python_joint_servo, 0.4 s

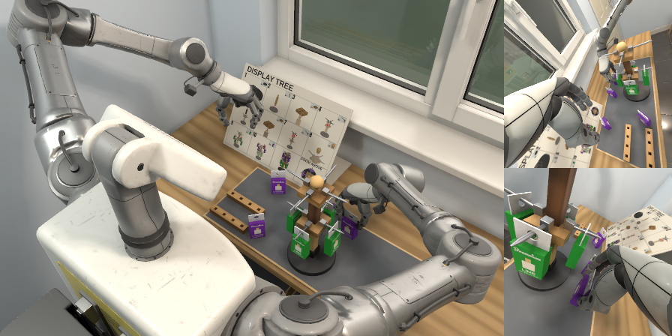R joints 65 32 -77 76 103 -48 -38, 646 -26 105, -15 -1 -99, 11 99 -2, 40, tips 14 21 134, 25 77 136, 7 78 135, -11 43 65. L joints 105 86 -126 106 -43 26 134, 570 298 353, 0 0 -100, -64 77 0, 53, tips 13 -16 134, 26 -85 136, 7 -86 136, -11 -44 71. Torso joints 863. Base. Camera -141 -380 1192, 51 47 -72, 63 -77 -5
right.servo_j([1.128, 0.563, -1.346, 1.333, 1.796, -0.841, -0.662])
right.gripper.move(0.040)
right.move_thumb(0.014, 0.021, 0.134)
right.move_index(0.025, 0.077, 0.136)
right.move_middle(0.007, 0.078, 0.135)
right.move_ring(-0.011, 0.043, 0.065)
left.servo_j([1.829, 1.496, -2.207, 1.855, -0.759, 0.449, 2.333])
left.gripper.move(0.053)
left.move_thumb(0.013, -0.016, 0.134)
left.move_index(0.026, -0.085, 0.136)
left.move_middle(0.007, -0.086, 0.136)
left.move_ring(-0.011, -0.044, 0.071)
torso.move(0.863)
base.move(0.000, 0.000, 0.000)

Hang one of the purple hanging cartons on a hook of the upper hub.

right.servo_j([1.107, 0.835, -1.431, 1.888, 1.030, -0.729, 0.492])
right.gripper.move(0.025)
right.move_thumb(0.015, 0.037, 0.131)
right.move_index(0.025, 0.070, 0.134)
right.move_middle(0.007, 0.070, 0.133)
right.move_ring(-0.011, 0.045, 0.061)
left.servo_j([1.827, 1.496, -2.205, 1.852, -0.756, 0.451, 2.330])
left.gripper.move(0.054)
left.move_thumb(0.012, -0.015, 0.134)
left.move_index(0.026, -0.086, 0.136)
left.move_ring(-0.011, -0.044, 0.070)
